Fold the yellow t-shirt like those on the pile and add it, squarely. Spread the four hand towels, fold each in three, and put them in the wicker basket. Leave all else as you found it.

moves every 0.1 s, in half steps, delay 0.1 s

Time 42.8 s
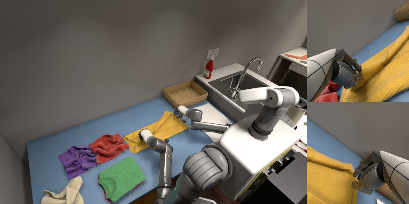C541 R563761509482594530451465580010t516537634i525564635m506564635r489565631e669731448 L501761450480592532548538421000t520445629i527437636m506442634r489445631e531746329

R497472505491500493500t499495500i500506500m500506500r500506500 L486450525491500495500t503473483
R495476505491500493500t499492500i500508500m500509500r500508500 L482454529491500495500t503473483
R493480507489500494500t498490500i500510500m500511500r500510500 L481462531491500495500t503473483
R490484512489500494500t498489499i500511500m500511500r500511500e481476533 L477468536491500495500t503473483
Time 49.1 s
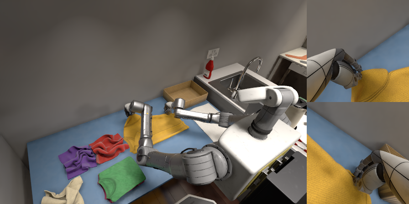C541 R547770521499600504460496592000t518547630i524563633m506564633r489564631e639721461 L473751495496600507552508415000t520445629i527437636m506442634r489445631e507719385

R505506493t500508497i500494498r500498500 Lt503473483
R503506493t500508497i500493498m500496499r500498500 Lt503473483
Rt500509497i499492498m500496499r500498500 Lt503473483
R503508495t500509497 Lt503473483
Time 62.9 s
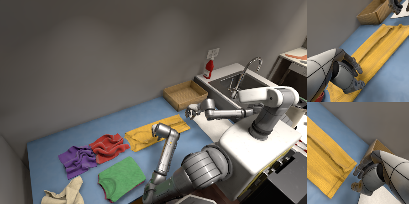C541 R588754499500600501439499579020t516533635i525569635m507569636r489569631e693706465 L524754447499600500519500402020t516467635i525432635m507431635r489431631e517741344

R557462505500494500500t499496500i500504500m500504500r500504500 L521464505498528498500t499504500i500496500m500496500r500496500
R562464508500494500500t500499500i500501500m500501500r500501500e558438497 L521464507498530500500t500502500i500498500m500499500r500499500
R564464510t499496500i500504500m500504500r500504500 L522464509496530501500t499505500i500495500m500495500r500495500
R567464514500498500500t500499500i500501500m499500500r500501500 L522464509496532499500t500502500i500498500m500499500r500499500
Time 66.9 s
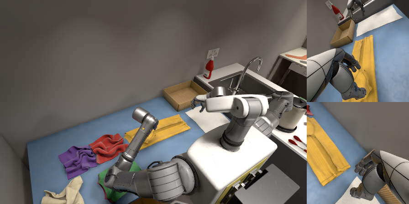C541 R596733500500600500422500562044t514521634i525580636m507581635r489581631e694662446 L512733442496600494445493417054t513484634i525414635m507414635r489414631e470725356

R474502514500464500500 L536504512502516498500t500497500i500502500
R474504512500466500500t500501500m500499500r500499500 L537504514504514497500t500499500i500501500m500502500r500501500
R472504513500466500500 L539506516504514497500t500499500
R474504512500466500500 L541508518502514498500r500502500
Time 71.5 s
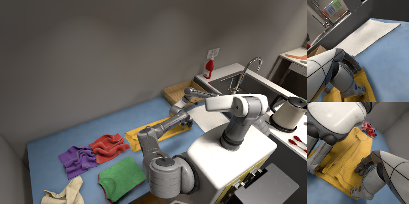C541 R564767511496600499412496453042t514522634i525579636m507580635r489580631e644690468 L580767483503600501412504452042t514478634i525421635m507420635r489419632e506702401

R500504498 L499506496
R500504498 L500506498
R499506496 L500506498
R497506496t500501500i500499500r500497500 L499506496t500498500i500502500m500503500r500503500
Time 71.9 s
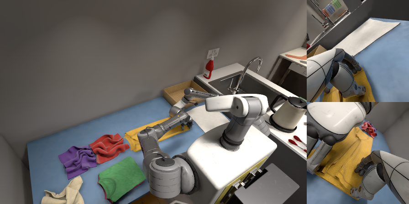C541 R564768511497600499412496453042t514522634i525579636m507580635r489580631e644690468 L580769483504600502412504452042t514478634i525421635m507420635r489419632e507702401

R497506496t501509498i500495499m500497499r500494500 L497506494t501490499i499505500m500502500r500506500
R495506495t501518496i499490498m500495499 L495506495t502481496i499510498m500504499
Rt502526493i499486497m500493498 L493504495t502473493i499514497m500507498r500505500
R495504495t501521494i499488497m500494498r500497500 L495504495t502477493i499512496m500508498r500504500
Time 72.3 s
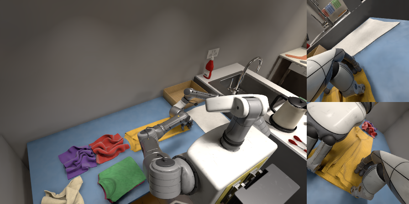C541 R564769511497600499412497453032t515528633i525575635m506577635r489575631e643690468 L580769483503600501412503452032t515472633i524426635m507422635r489424632e506702401

R495502493t500514496i499491498m500494499r500496500 L495502495t500486496i499509498m500507499r500504500
R495500493t499508499i499493499m500495500r500496500 L495502493t499492498i500506499m500506500r500505500
R495502493t499507499i500494499m500495500r500496500 L493502493t499493498i500506499
R495504495t499508498i500492499m500494500r500496500 L493504495t499492497i500508498m500505499r500504500
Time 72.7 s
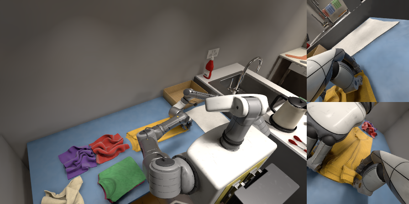C541 R563769510496600499412496453006t518545629i524565633m506570633r489571631e643691467 L579769482504600502412504452005t518454629i524435633m507430633r489429632e505703400

R495504495t500509497i500492498m500494499r500495500 L493506495t499492497i499508498m500505499r500504500
R493504493t500510496i499491498m500494499r500496500 L491506495t499491497i499509498
Rt500511496r500496500 L491506493t500491497m500505500r500503500
R495504493t500512495i499491497m500495499 L491506493t500490496i499510497r500503500
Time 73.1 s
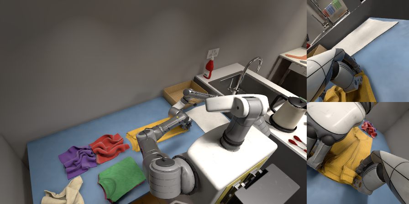C541 R562769510496600499412496453004t518545630i524563634m507566633r489566631e643691467 L579769482504600502412504452003t518453629i524436634m507433633r489434632e505704400

R493506493t500513495r500498500 L491506493t500489496i499511497m499506499
R493506493t501514495i499491497m500495499r500498500 L491508493t500489496r500503500
Rt501514495i499491497 L491508493t500488496
R495504493t501515495m499495499 L491508493t500487495i498512496m500506498r500503499
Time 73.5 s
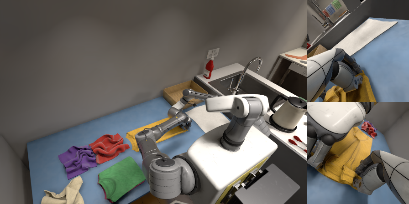C541 R561769510496600499412496453003t518544631i524562634m507565634r489563631e642691467 L578769481504600502412505452002t518453630i525436634m506434634r489436632e503704399

R493506493t501515494i499490496r500498500 L491508493t500487495
Rt501516494i499489496m500494498 L491508495t500487495
Rt501516493m500494498r500498500 L491508495t500487494m500506498
R497504496t501516493 Lt500487494i499513495
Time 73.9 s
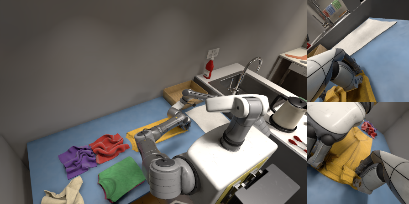C541 R560769509496600499412496453002t518545631i525562634m506564634r489561631e642691467 L577769481504600502412505452002t518453631i524436635m506434634r489438631e502704399

Rt501516493 Lt500487494m500507498r500502500
R499506496t501516493 Lt500487494
Rt501516493 L495506497t500487494
Rt501516493 Lt501486494
Rt501516493 Lt501486494
Rt501516493 Lt501486494
Rt501516493 Lt501486494
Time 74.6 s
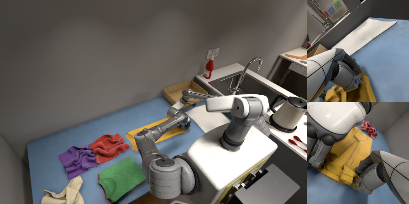C541 R560769509496600499412496453002t518545631i525562634m506564634r489560632e642691468 L577769481504600502412504452001t518453631i525436635m506435634r489439632e502704399

Rt501516493 Lt501486494
R497498496t501516493 L495500495t501486494
R497482494500498498500t501516493 L493484495500500500500t501486494e483480511
R495464495501498496500t501516493i498489496r500499500 L491464495502500498500t501486494e470468515
R491446491501500496500t501516494 L491446491t501486494i498513496
R488440490503500495500t501516494m500494498 L488442488502500498500t501485494
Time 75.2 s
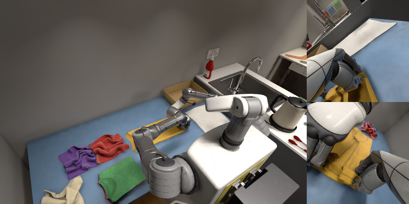C541 R560766509498600499412498452002t518545631i525562634m506564634r489560631e643690468 L576766481504600502412505452001t518453631i525437635m506435634r489439632e498701400

R486442488503500495500t501517493i498488496 L486442488501500496500t501485494r500501500
R482444489501500496500t501517493m500493498r500499500 L482446489501500496500t501484494i498513495m500507498r500502500
R478448487501500496500t501517493i498487496 L478448487501500496500t501484494
R471450482501500496500t501518492 L473450484501500496500t501484493i498514495
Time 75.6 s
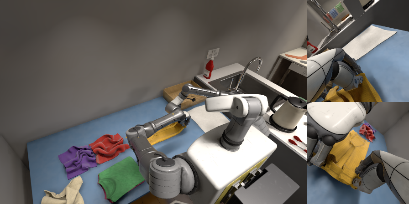C541 R556753507501600501412502452002t518545632i524562635m507564635r489559632e644683471 L573753479507600504413508452001t518453632i524437635m507436635r489440632e488697399

R467450481503500495500t501518492i498487495m499493497r500499500 L469450481501500496500t501483493m499508497r500502500
R464454479503500495500t502519492m499492497 L464454477501500496500t501483493
R462456478501500496500t502519492r500499500 L462458476501502496500t501483493
R460460476501500496500t502519492e470480513 L460462478t501483492i499515494m500508497e463496482
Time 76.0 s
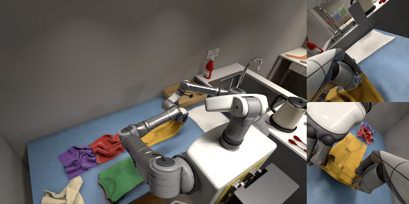C541 R551744504504600503412505452002t518544632i524562635m506563635r489558632e643679472 L567744476509599506413511452000t518453632i524437636m506436635r489442632e481695397

R458462476501500496500t502519492i499487495r500499500 L458464478502500498500t501482492
R456466475501500496500t502519492 L457466474501500496500t501482492
R455470473501500496500t502520492 L455468473t501482492m500509496r500501500
R453472473503500495500t502520492 L453472473502500498500t501482492i497515494
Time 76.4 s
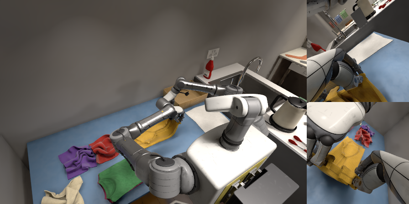C541 R542737500508600504412509452001t518544632i525561635m506562635r489557632e637675475 L558737471512599507413514452000t518453632i525438635m506436636r489442632e471695392

R451476471t502520492i497487495 L451478473502500498500t501482492
R451480471503500495500t502520492i497486495m500492497r500499500 L451482471501500496500t501482492
R449482472t502520491 L449482472t501482492
R449484472503500495500t502520491i498485494 L449486472499500496500t501482492
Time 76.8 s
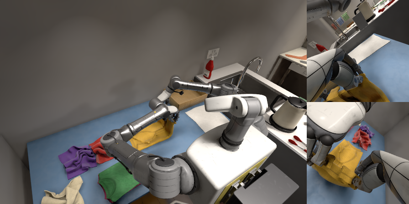C541 R531731494511599506413513453001t518545633i525562635m506563636r489557632e627674476 L547731465515599509414517453000t518453632i525437636m506437636r489443632e460693383

R449490470t502521491m500491496r500499500 L449488472t501482492
R449494470504498497500t502521491 L449494470501500496500t501482492
R449498470503498495500t502521491 L447498470t501482492
R449500470t502521491e441494499 L447500470502500498500t501482492
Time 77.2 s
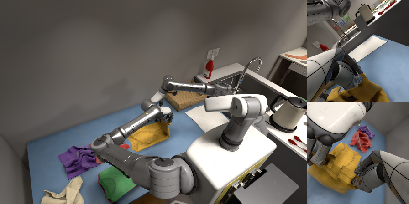C541 R521730489514599508413516452001t518545633i525561635m506562636r489556632e619674476 L538729460517598509414519453000t518453632i525437636m506437636r489443632e453692376

R449504470501500496500t502521491e443498495 L447504470502502498500t501482492
R449504472503500495500t502521491e440500493 L449506472501502496500t501482492
R451506471t502521491 L449506474501500496500t501482492
R451508473504500497500t502521491 L451510471t501482492
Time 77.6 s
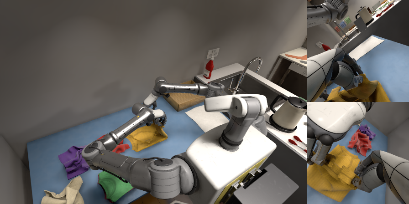C541 R510731483518598509414520452001t518545633i525561635m506562636r489556632e608673476 L526730454519598511414522454000t518453632i525437636m506437636r489443632e446692366

R453514471503500495500t502521491 L453516471502500498500t501482492
R453520471t502521491 L453522473501500496500t501482492
R453524473504500497500t502521491 L454524475501500496500t501482492
R457530474503500495500t502521491 L456528475t501482492
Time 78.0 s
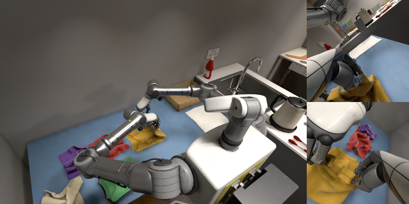C541 R500734478520597511415523453001t518545633i525561635m506562636r489556632e596674473 L516734449522597513415525454000t518453632i525437636m506437636r489443632e441692356

R460532476503500495500t502521491 L458532476502500498500t501482492
R462534478504500497500t502521491 L460536478501500496500t501482492
R464538479504500497500t502521491 L464540479501500496500t501482492
R469542481503500495500t502521491 L469544483501500496500t501482492
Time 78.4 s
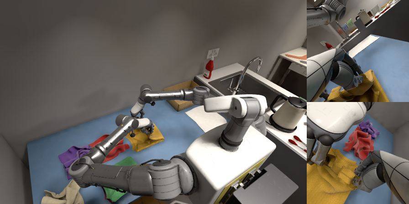C541 R490742472524596513416527453001t518545633i525561635m506562636r489556632e583678467 L506742443525596514416528454000t518453632i525437636m506437636r489443632e439695345

R475546484503500495500t502521491 L475546486t501482492
R482550487503500495500t502521490 L482548487502500498500t501482492
R486552488503500495500t502521490 L486550490501500496500t501482492
R491548491504498497500t502521490 L491550491501500496500t501482492
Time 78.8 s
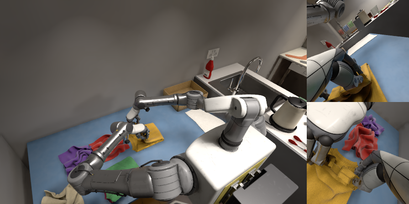C541 R485751470528595514417531454001t518545633i525561635m506562636r489556632e576681462 L500750441527595515416531454000t518453632i525437636m506437636r489443632e439698342

R495540495504498497500t502521491 L495540495502500498500t501482492
R499526496t502521491 L498526498t501482492
Rt502521491 L502510498t501482492
R504500499t502521491 Lt501482492
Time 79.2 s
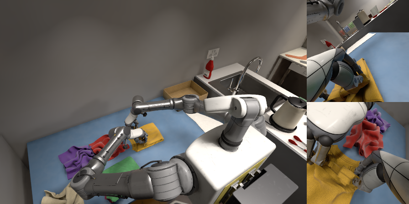C541 R483760468530594516418534454001t518545633i525561635m506562636r489556632e571685457 L499759440529594516417533455000t518453632i525437636m506437636r489443632e442703340

Rt502521491 L504498499t501482492
Rt502521491 Lt501482492
Rt502521491 Lt501482492
Rt502521490 Lt501482492
R506498499t502521490i497485494 L504498501t501482492
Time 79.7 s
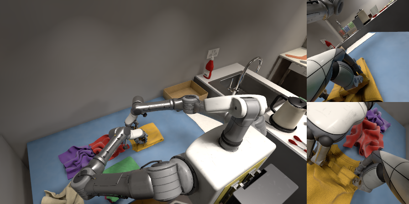C541 R483760469530594516418534454001t518545633i525561635m506562636r489556632e571685457 L499760440529594516417533455000t518453632i525437636m506437636r489443632e442703340

Rt502521491 L504498501502500500500t501482492
Rt502521491 Lt501482492
Rt502521491 Lt501482492
Rt502521491r500499500 Lt501482492
Rt502519492i497487495m500492497 Lt501483493
Rt501514494i498490496m500494497 L504498499t501485494i498514495m500508497
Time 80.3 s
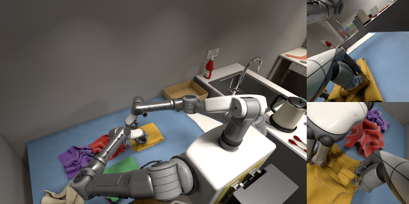C541 R483761469530594516418534454001t518544633i525561635m506562636r489555632e572685458 L499760440529594517417534455000t518453632i525437636m506437636r489443632e442703340

Rt501512496i498491497m500494498 L504500499498500500500t501486494i498513495m500507497
R506498499500502502500t500509497i499493497m500496498r500502500 L504500499498500502500t500491496i499510496m500506497r500499499
R506498499499502504500t500502500i500497499m500498499r500505500 L504500501499500504500t499500499i499505498m500503498r500496499e498490512
R506498501497500507500t499493501i500504500m500504500r500509499 L504500501497500507500t498510502i500497500m500498500r500491500
R504498499497500509500t499496501i500501500m500501500r500506500 L504500501495500507500t499508502i500498500m500499500r500494500
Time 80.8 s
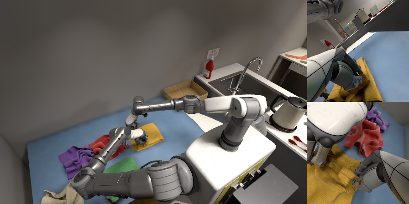C541 R484761469529595515417532455002t517543634i525561635m507562635r489558632e573686459 L499760440528595515417532455002t518456632i525439635m507438635r489441631e442702342

R506500499495502509500t499492500i500505500m500504500r500506500 L506500501495500507500t498511502i500494500m500495500r500494500
R506500501495502509500t500497500i500501500m499500500r500502500 L506498501495500509500t499504501i500498500m500499500r500499500
R506500501495500509500t499495500i500504500m500503500r500504500 L506498501496500511500t499505500i500496500m500496500r500496500
R506500501496500511500t500499500i500501500m500501500r500502500e515504506 L506500501496500511500t500501500i500499500m500499500r500498500
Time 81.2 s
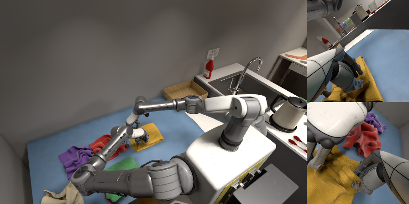C541 R484761469523596513415527454012t516536634i525565635m507565635r489565631e576687460 L499761441523597512415526453015t516466635i525434635m507434635r489434631e441701343

R508500501494500511500t499496500i500504500m500505500r500505500 L508500501496500511500t499503500i500496500m500496500r500495500
R508500501494500513500t500499500i500501500m500501500r500501500 L508500501494500511500t500501500i500499500m500499500r500499500
R508500501492500513500t499496500i500504500m500504500r500504500 L509500503492500513500t499504500i500496500m500496500r500496500
R509500503490500516500t500499500i500501500m500501500r500501500 L509500503490500516500t500501500i500499500m500499500r500499500
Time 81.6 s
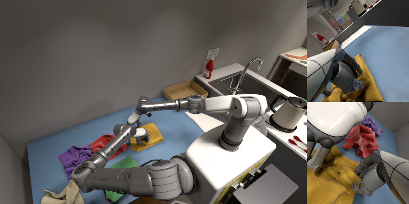C541 R484761469516598509413518453018t516533634i525568635m506568635r489569631e581689461 L500761441516598508414518453021t515468634i525431635m507431635r489430631e441699346

R511502504491500520500t499496500i500504500m500504500r500504500 L509502503491500520500t499504500i500496500m500496500r500496500
R511502504489500520500t500499500i500501500m500501500r500501500 L509500505491500522500t500501500i500499500m500499500r500499500
R511500502489500520500t499496500i500504500m500504500r500504500 L511500502489500520500t499504500i500496500m500496500r500496500
R509500503491500520500t499493500i500506500m500506500r500506500 L509500503489500518500t499506500i500493500m500493500r500494500
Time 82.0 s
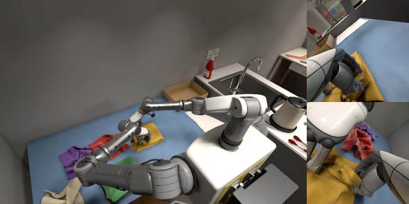C541 R485762470503600502412504452024t515531634i525571635m506571635r489572631e588693462 L501762442503600501412503452027t515471634i525428635m507428635r489427631e442697352

R504500499490500516500t498490500i500510500m500510500r500510500 L504500499492500515500t499509499i500490500m500490500r500490500
R500500498492500513500t500499500i500501500m500500499r501500500 L502498498494500513500t500500499i500500501m499500500r499500500
R491498491494500511500t500499500i500501500m500501500r500501500 L491496491494500513500t500501500i500500501m499500500r499500500
R484496486496500511500t500499500i500501500m500501500r500501500 L482496487494500511500t500501500i500499500m500499500r500499500
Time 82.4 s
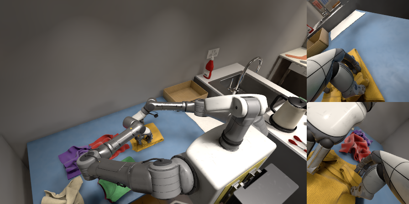C541 R485762470491599495413490452039t514523634i525578635m507578635r489579631e593697462 L501762442491599495413490452041t514478634i525420635m506420635r489420631e443695357

R475496482495500509500t499496500i500505500m500505500r500505500 L475496484495500509500t499504500
R471496480495500509500t500499500i500501500m500501500r500501500 L473498480495500509500t500501500i500500499m501500500r501499500
R469496481497500507500t500499500i500501500m500501500r500501500 L471496480497500507500i500500499m501500500r501500500
R471496480499500504500t500501500i500498500m500499500r500499500 L469496481497500505500i500501500m500501500r500501500
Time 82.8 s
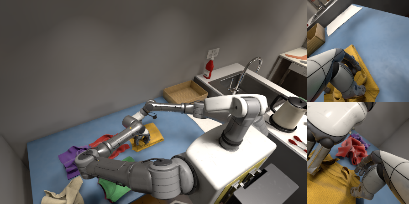C541 R480762467484598491414482453042t514522634i525580635m507580635r489581631e590699460 L496762438484598491414482453043t514479634i525420635m506420635r489419631e442692357

R471496480i500499500 L473496482t500496500i500501500m500501500r500504500
R471496480500500502500t500502500m500499500r500498500 L475496482t500499500i500500501r499501500
R471496480t500503500i500499500r500496500 L475496484t500499500r500502500
R470494478t501508499i500496500m500498500r500494500 L475496486t500494499i500503500m500502500r500504500
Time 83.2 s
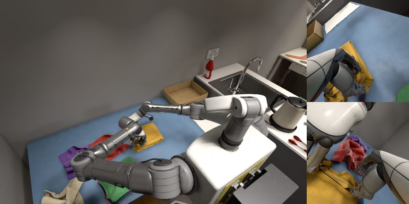C541 R473762463482598490414480453039t514523634i525578635m507579635r489579631e584700457 L489761435482598489414479453038t514476634i525421635m507422635r489422631e439690353

R475492482t500501500i500499500m500500501r500499500 L477494485t500499500i500502500m500501500r500501500
R482492487t500499500m500499500 L479494485t500497500i500503500m500501500r500502500
R495486493i500501500r500503500e486488502 L481488485t500502501i500500499r500498500
R504476497500502498500t500497500i500501500r500502500 L483478484t500503500i500499500m500499500r500498500
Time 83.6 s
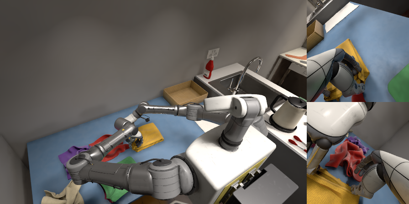C541 R467761459482598491414480453035t515527634i525577635m507578636r489576631e579699454 L484760431482598489414479453035t515474634i525423636m507423635r489424631e436688349

R510462500501502496500 L485464482500498502500
R514450502503500495500t500498500i500501500m500501500r500501500 L487454482500494502500
R516448501505498493500i500501500r500501500 L489450480500494500500t500501500i500499500m500499500r500498500
R519450503505500493500t500499500i500501500m500502500r500501500 L489452480500494500500t500501500i500499500m500499500
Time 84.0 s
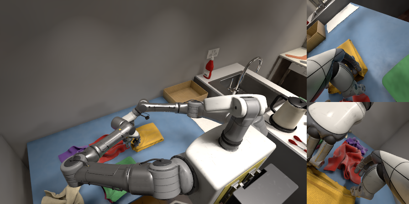C541 R468754459485598492413483453038t514524634i525578635m506577635r489578631e581695458 L480754428482598490415479451038t514476634i525422636m507422635r489422631e433684344

R521458503503500493500t500499500i500502500r500502500 L489458481500494500500t500501500i500498500m500499500r500498500
R525464506503500493500t500499500 L491464483498494500500t500501500m500499500
R532468507503500493500t500498500m500501500 L493466483498494500500t500502500m500498500r500499500
R536470511503502493500i500501500m500501500r500501500 L493466483498494500500i500499500r500499500
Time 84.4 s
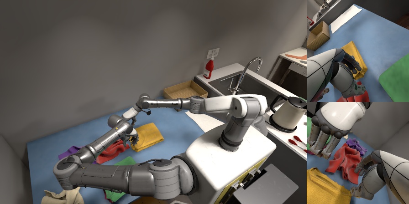C541 R472745461490599495413488453040t514523634i525580635m507579635r489580632e584690462 L477745424482598489418479447040t514477634i525421636m507421635r489420631e430678339

R542470512503502491500t500498500i500502500m500502500r500502500 L495468483498492500500t500502500i500498500m500498500r500498500
R547470513503502491500i500501500r500501500 L495470483500492500500i500499500
R553472514503502493500t500498500i500502500m500502500r500502500e536474525 L493470483500494500500t500502500i500498500m500498500r500498500
R559474517503502491500i500501500r500501500e540474524 L495470481498494500500i500499500m500499500
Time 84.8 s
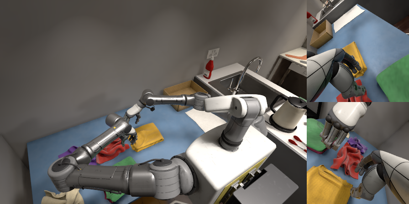C541 R480739463495600498411494454044t514521634i525581635m507581635r489582632e591686467 L476739421483598488420479443044t514479634i525419636m507419635r489418631e428674335

R564474520503502491500t500498500i500502500m500502500r500502500 L497470482498492502500t500502500i500498500m500498500r500498500
R568474522503502491500i500501500m500501500 L497470482498492502500m500499500r500499500
R574476523503504491500t500498500i500502500m500502500r500502500 L497472482498494502500t500502500i500498500m500498500r500498500
R579478524503504491500i500501500m500501500r500501500 L497474482498494502500i500499500m500499500r500499500
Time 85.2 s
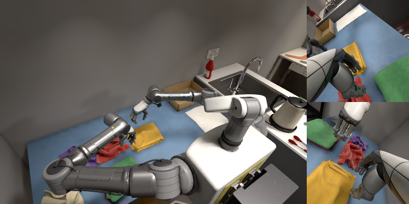C541 R493734468500600501410501455048t513519634i525583635m507583635r489583632e602681472 L474733417483598486424478439048t513481634i525417636m507417635r489417631e427670331

R583480525503504491500t500497500i500502500m500502500r500502500 L499476482498492502500t500503500i500498500m500498500r500498500
R588482529502504489500t500499500i500501500m500501500r500501500 L499476482498492500500t500501500i500499500m500499500r500499500e496480490
R594484530504504489500t500497500i500503500m500503500r500503500 L499478482498492500500t500503500i500497500m500498500r500497500e496480490
R596486531504504489500t500499500i500501500m500501500r500501500 L499478482498490502500t500501500i500499500r500499500e496480488
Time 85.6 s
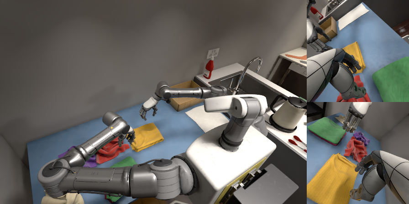C541 R510730474506600503409507459052t513517634i525585635m507585635r489585631e616677475 L473728413483597484427476436052t513483634i525415636m507415635r489415631e426666327

R602488532502506489500t499497500i500503500m500503500r500503500 L503482481498490502500t500503500i500497500m500497500r500497500
R602490532502506489500t500499500i500501500m500501500r500501500 L503482481498492502500t500501500i500499500m500499500r500499500
R590494528503504491500t500497500i500503500m500502500r500503500 L504486485498494500500t500502500i500497500m500498500r500497500
R568496522501504494500 L502490489498494500500t500502500
